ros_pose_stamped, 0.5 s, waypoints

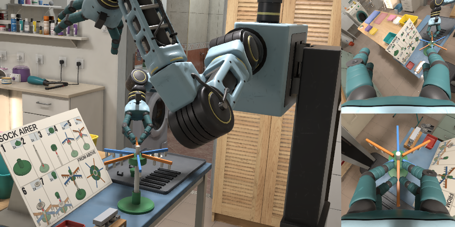R 435 14 214, -35 56 -75, 85 53 0, 14, tips 19 -15 131, 19 15 131, -19 9 129, -19 -9 129. L 367 380 563, 68 -47 -56, -71 -62 -33, 112, tips 19 66 131, 19 -66 131, -19 -66 131, -19 66 131. Base. Camera -215 1207 614, 40 -89 -22, -91 -42 5
right_pose: {position: {x: 0.4351, y: 0.0144, z: 0.2142}, orientation: {x: -0.451, y: -0.821, z: -0.171, w: 0.307}}
right_gripper: {position: 0.0137}
right_thumb: {thumb_x: 0.0186, thumb_y: -0.0149, thumb_z: 0.1310}
right_index: {index_x: 0.0186, index_y: 0.0150, index_z: 0.1309}
right_middle: {middle_x: -0.0186, middle_y: 0.0093, middle_z: 0.1289}
right_ring: {ring_x: -0.0186, ring_y: -0.0089, ring_z: 0.1292}
left_pose: {position: {x: 0.3674, y: 0.3799, z: 0.5629}, orientation: {x: 0.772, y: -0.432, z: 0.464, w: 0.044}}
left_gripper: {position: 0.1117}
left_thumb: {thumb_x: 0.0186, thumb_y: 0.0661, thumb_z: 0.1310}
left_index: {index_x: 0.0186, index_y: -0.0661, index_z: 0.1310}
left_middle: {middle_x: -0.0186, middle_y: -0.0661, middle_z: 0.1310}
left_ring: {ring_x: -0.0186, ring_y: 0.0662, ring_z: 0.1310}
base: {forward: 0.0000, left: 0.0000, turn_left: 0.000}

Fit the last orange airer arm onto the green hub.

right_pose: {position: {x: 0.4319, y: 0.0130, z: 0.1965}, orientation: {x: -0.475, y: -0.807, z: -0.179, w: 0.302}}
right_gripper: {position: 0.0142}
right_thumb: {thumb_x: 0.0186, thumb_y: -0.0154, thumb_z: 0.1316}
right_index: {index_x: 0.0186, index_y: 0.0154, index_z: 0.1314}
right_middle: {middle_x: -0.0186, middle_y: -0.0022, middle_z: 0.1233}
right_ring: {ring_x: -0.0186, ring_y: 0.0026, ring_z: 0.1235}
left_pose: {position: {x: 0.3678, y: 0.3794, z: 0.5630}, orientation: {x: 0.772, y: -0.433, z: 0.464, w: 0.042}}
